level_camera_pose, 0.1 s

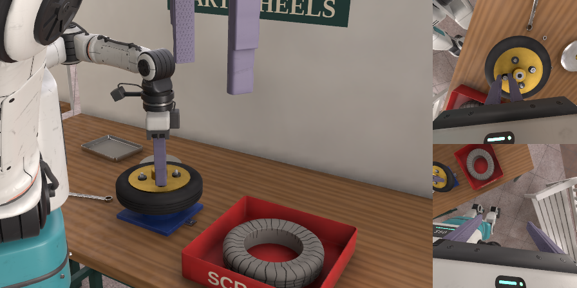R -7 128 523, 0 100 0, 44 0 -90, 128. L -120 501 993, 0 100 0, -8 0 100, 18. Base. Camera 620, 0 39 92, 100 -1 0
R498532381500600500544500410128 L470625498500600500492500600018 B500500500

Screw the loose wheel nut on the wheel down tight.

L470621498500600500458500591018
